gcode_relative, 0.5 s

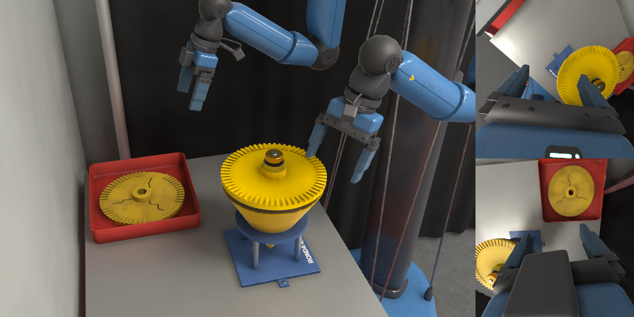R 392 -385 359, 29 -16 -95, -48 -88 0, 94. L 418 40 363, 27 -14 -95, 3 -99 16, 94. Base. Camera 1176 433 941, -63 -53 -56, -65 76 0

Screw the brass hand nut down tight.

T2 G91 G1 X1.6 Y12.1 Z2.3 A-0.6 B-0.9 C2.4 S93.6
